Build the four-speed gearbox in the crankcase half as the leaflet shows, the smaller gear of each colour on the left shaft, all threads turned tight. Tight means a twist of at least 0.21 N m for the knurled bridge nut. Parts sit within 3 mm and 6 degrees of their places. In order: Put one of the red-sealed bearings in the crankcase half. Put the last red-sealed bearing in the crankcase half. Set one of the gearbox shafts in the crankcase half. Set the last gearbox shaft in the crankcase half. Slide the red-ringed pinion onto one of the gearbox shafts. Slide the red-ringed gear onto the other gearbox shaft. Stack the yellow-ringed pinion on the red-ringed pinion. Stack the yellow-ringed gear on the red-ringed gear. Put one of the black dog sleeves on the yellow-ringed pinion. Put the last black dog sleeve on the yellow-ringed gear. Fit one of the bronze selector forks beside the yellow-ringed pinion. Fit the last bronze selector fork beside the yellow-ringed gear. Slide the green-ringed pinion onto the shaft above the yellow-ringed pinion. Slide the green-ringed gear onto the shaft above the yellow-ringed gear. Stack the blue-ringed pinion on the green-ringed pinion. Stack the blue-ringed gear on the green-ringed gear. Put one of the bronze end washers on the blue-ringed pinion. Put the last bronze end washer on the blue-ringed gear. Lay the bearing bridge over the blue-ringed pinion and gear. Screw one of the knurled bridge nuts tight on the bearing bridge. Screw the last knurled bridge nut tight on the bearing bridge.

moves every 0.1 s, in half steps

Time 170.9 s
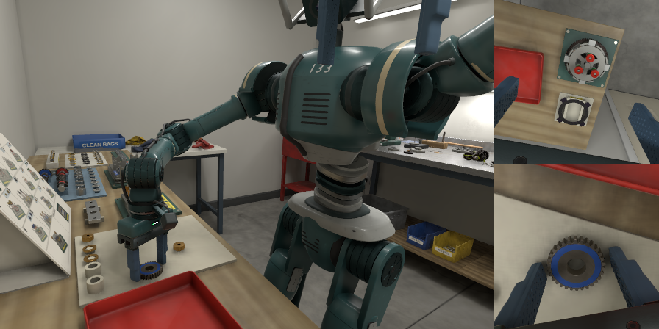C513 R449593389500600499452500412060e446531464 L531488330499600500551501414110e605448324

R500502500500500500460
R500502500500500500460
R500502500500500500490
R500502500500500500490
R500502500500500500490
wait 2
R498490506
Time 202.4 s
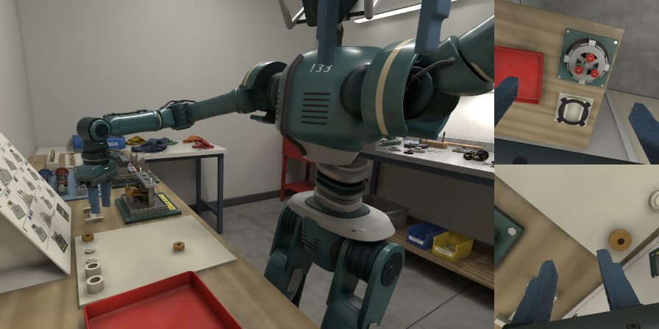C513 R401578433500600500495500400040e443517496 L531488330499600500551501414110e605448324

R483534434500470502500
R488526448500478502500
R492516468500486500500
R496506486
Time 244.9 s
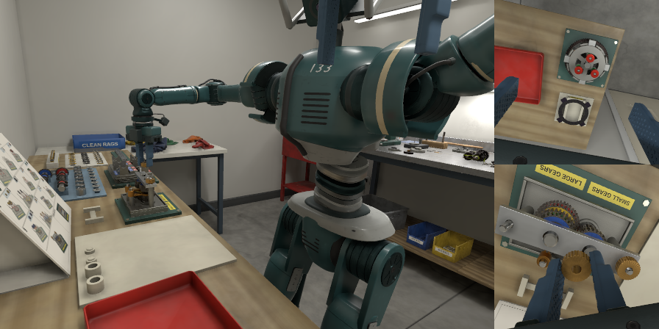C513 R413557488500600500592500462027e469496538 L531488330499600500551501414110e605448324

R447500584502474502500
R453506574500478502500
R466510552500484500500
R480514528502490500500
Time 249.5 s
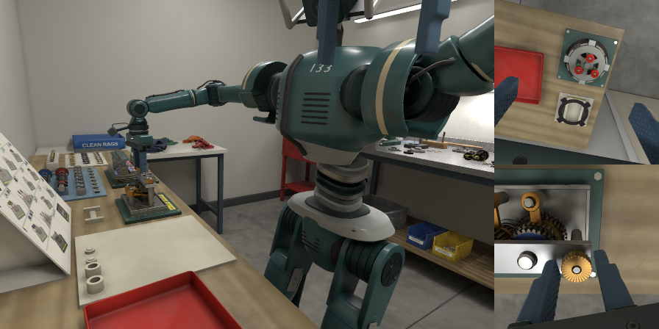C513 R404566502499600500428499569035e470496538 L531488330499600500551501414110e605448324

R500500500500452500500
R500500500500424500500
R500500500500406500500
R500498500500396500500
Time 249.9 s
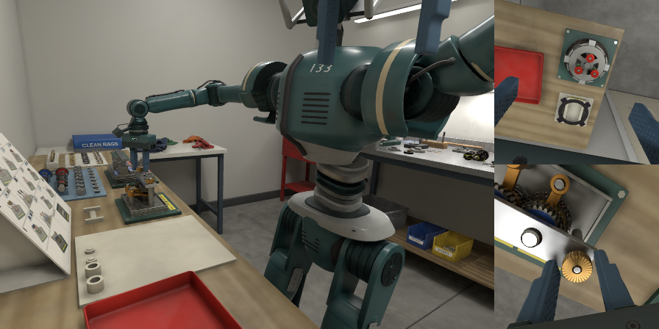C513 R404566502499600500402499518035e470496538 L531488330499600500551501414110e605448324

R498498500500394500500
R500500500500394500500
R500502500500394500500
R500500500500394500500
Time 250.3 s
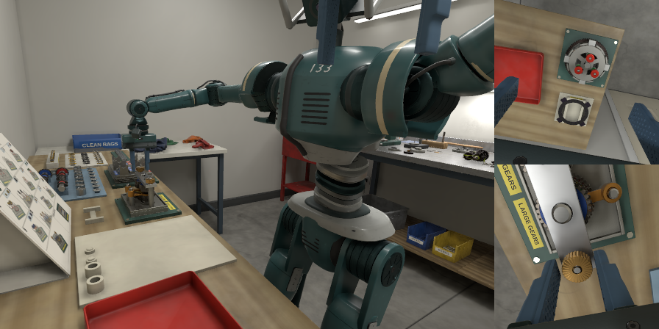C513 R404566503499600500417499444035e470496538 L531488330499600500551501414110e605448324

R500500500500394500500
R500500500500394500500
R500500500500394500500
R500500500500394500500
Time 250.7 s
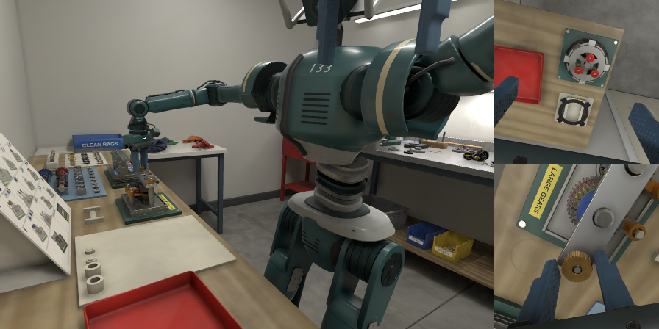C513 R404566503499600500480500402035e470496538 L531488330499600500551501414110e605448324

R500500500500394500500
R500500500500394500500
R500500500500394500500
R500500500500394500500
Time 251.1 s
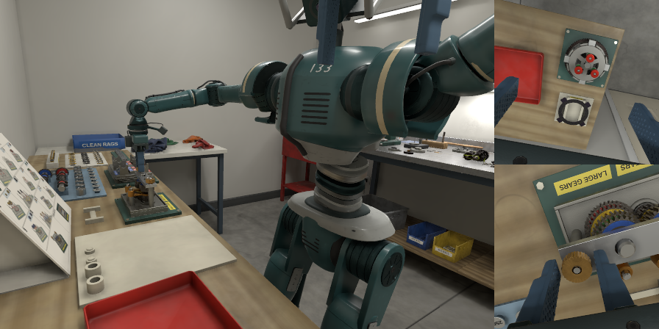C513 R404566502500600500555500416035e469496538 L531488330499600500551501414110e605448324

R500500500500394500500
R500500500500394500500
R500500500500394502500
R500500500500394502500
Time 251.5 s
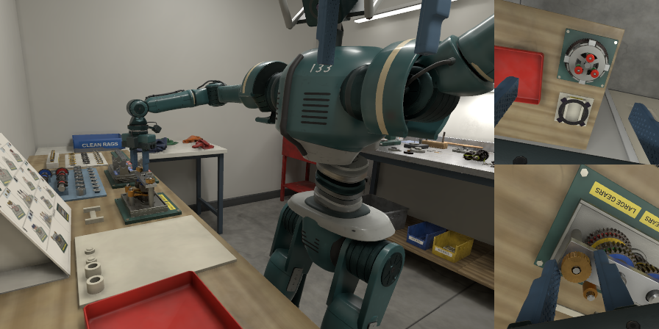C513 R404566502499600500598501479035e470496538 L531488330499600500551501414110e605448324

R500500500500396500500
R500500500500394500500
R500500500500394500500
R500500502500394500500
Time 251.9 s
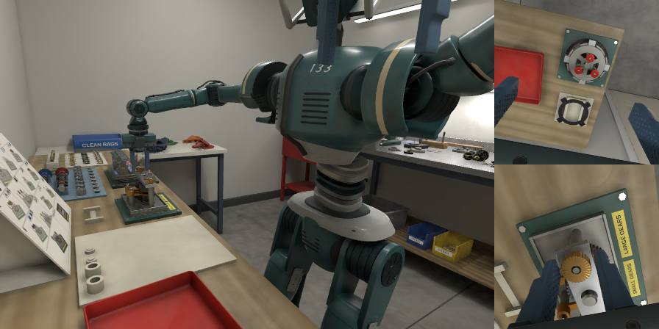C513 R404566503500600500584500554035e470496538 L531488330499600500551501414110e605448324

R500500500500394500500
R500500500500394502500
R500500500500394502500
R500500500500394500500
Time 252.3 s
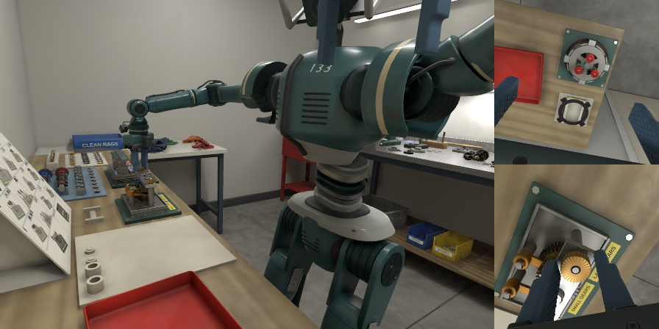C513 R404566503499600500522500597035e470496538 L531488330499600500551501414110e605448324

R500500500500398500500
R500500500500414500500
R500500500500436500465
R500500500500466500500
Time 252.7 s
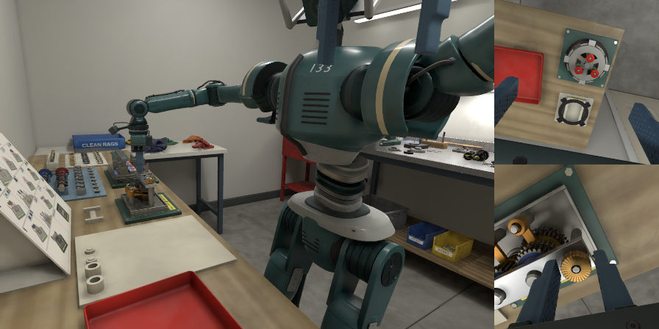C513 R404566503500600500467500594030e470497538 L531488330499600500551501414110e605448324

R498500500500492500500
R498500500500522500500
R498500500500548500500
R498500500500576500500
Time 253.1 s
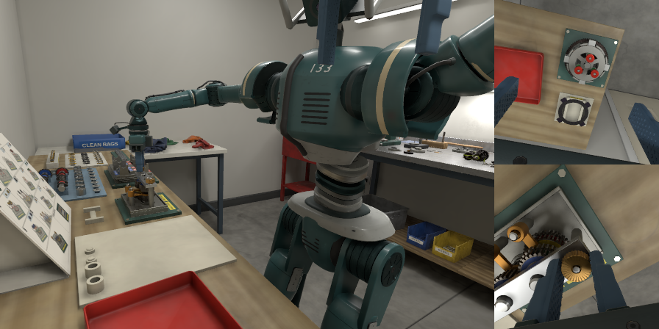C513 R404566502500600500488500599027e469497538 L531488330499600500551501414110e605448324

R498500500500596500500
R498500502500606500500
R498500502500608500500
R498500502502608500500
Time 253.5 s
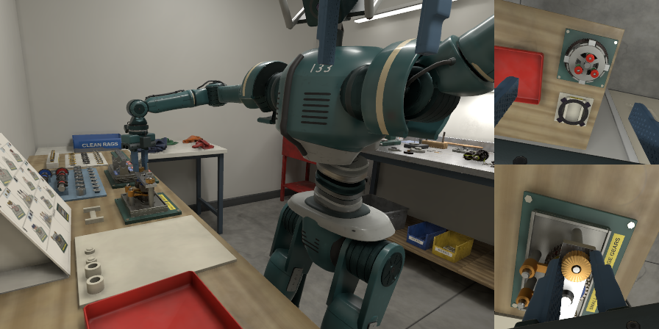C513 R404566502500600500560500580027e469497538 L531488330499600500551501414110e605448324

R498500502502608500500
R500500502500608500500
R500500502500608500500
R500500502500608500500
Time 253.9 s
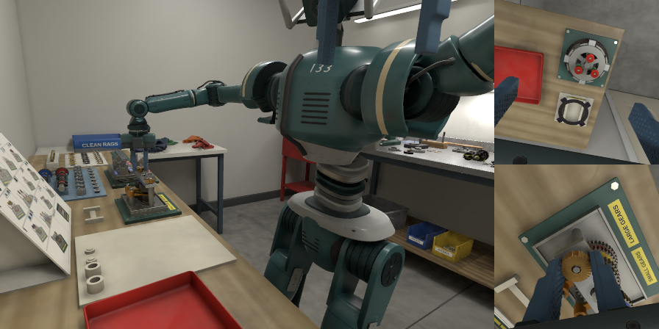C513 R404566502499600500599501515027e470497538 L531488330499600500551501414110e605448324

R500500502500606500500
R500500502500606500500
R500500502500606498500
R500500502500606498500
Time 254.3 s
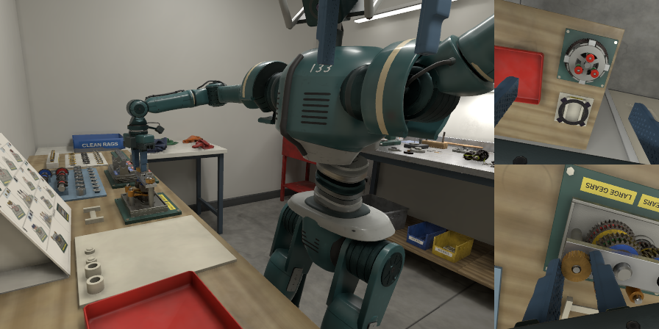C513 R404566502499600500581501441027e469497538 L531488330499600500551501414110e605448324

R500500502500606500500
R502500502500606500500
R502500502500606498500
R502500502500606498500
